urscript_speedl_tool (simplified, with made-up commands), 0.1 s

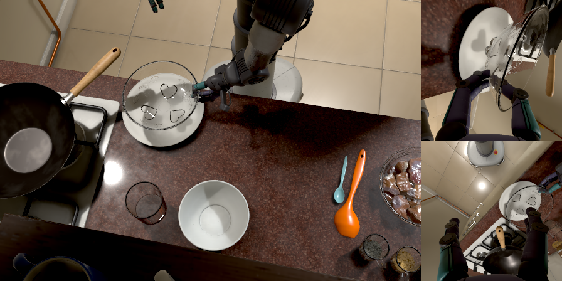R -183 771 644, 0 100 0, 56 0 -83, 83, tips 0 -50 96, 8 49 97, -8 49 97. L -94 955 493, -74 67 -3, -67 -74 -2, 0, tips 0 4 95, 8 -5 96, -8 -5 96. Camera 1034, -6 93 37, 100 6 0

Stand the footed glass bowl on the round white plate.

right: speedl(in_tool([0.000, 0.000, 0.000, 0.00, 0.00, 0.00]), a=5)
right: rq_move(0)
right: set_thumb([0.000, 0.000, 0.000])
right: set_index([0.000, 0.000, 0.000])
right: set_middle([0.000, 0.000, 0.000])
left: speedl(in_tool([-0.003, -0.035, 0.036, 0.00, 0.00, 0.00]), a=5)
left: rq_move(255)
left: set_thumb([0.000, 0.000, 0.000])
left: set_index([0.000, 0.000, 0.000])
left: set_middle([0.000, 0.000, 0.000])
